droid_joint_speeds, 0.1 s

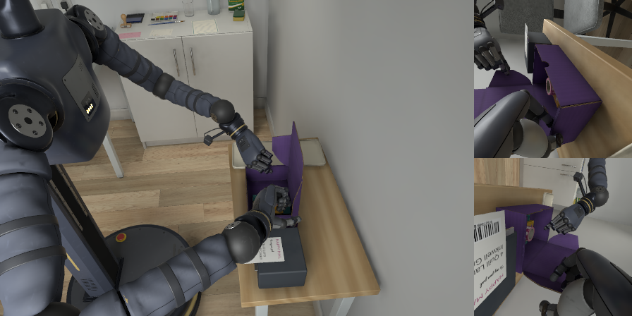R joints 30 60 -44 102 111 -30 -124, 575 -221 140, 84 21 -50, -24 97 0, 20, tips 15 23 124, 15 71 125, 6 44 74, -10 40 66, -21 39 60. L joints 30 25 -52 100 33 -44 -52, 560 10 57, 71 -1 -71, 1 100 0, 0, tips 15 -37 124, 16 -54 125, 6 -45 63, -10 -43 56, -22 -42 51. Torso joints 689. Base. Camera 433 -678 755, 3 73 -68, 100 -8 -4

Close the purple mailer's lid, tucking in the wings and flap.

[0.32, 0.03, -0.56, 0.27, -1.78, 0.62, 2.07, 0.79, 0.000, 0.000, 0.000, 0.000, 0.000, 0.000, 0.000, 0.000, 0.000, 0.000, 0.000, 0.000, 0.000, 0.000, 0.000, 0.00, -0.01, 0.00, 0.00, -0.02, -0.01, 0.01, 1.00, 0.000, 0.000, 0.000, 0.000, 0.000, 0.000, 0.000, 0.000, 0.000, 0.000, 0.000, 0.000, 0.000, 0.000, 0.000, 0.000, 0.000, 0.000, 0.00]
